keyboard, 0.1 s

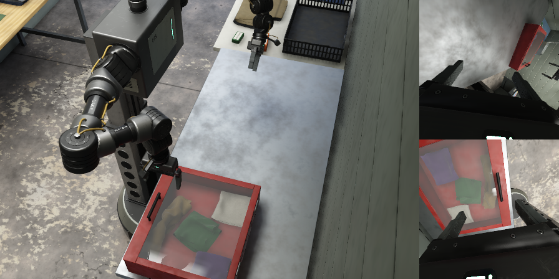R -196 1248 851, -3 100 -6, -95 -1 30, 110. L 166 1340 1541, -23 70 -67, -23 -71 -66, 110. Base. Camera 1545, -2 77 64, 100 3 0

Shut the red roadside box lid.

R> r4 L> r1 w1 x1
